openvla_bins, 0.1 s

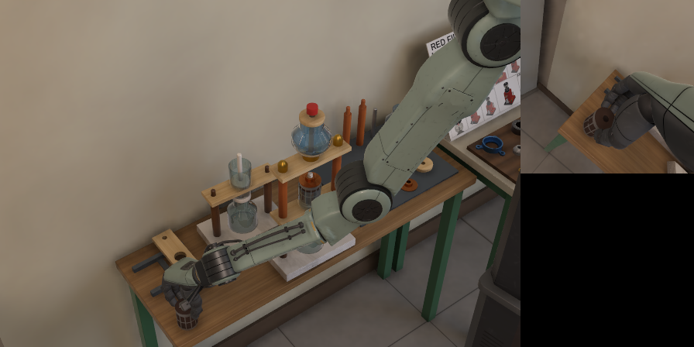R -177 311 1788, 2 73 68, -70 -47 53, 43, tips 19 24 149, 31 86 150, 8 87 150, -13 48 79. Base. Camera 1509, -2 -73 -68

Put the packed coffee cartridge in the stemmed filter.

128 126 127 128 128 128 61 128 129 128 128 127 128 128 127 128 128 128 128 128 128 128
